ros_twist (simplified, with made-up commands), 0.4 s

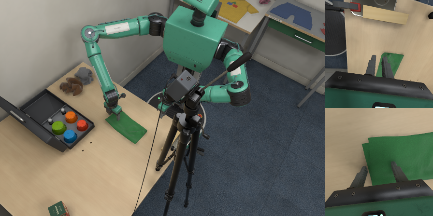R 540 -286 17, 0 4 -100, 17 99 4, 63. L 477 20 170, 16 -6 -99, 97 -16 17, 16. Base. Camera 1292 260 1418, -56 -17 -81, -43 90 11

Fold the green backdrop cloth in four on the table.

right_twist: {linear: {x: 0.000, y: 0.001, z: -0.011}, angular: {x: 0.00, y: 0.00, z: 0.00}}
right_gripper: {position: 0.063}
left_twist: {linear: {x: 0.000, y: 0.000, z: 0.000}, angular: {x: 0.00, y: 0.00, z: 0.00}}
left_gripper: {position: 0.016}
cmd_vel: {linear: {x: 0.000, y: 0.000}, angular: {z: 0.000}}
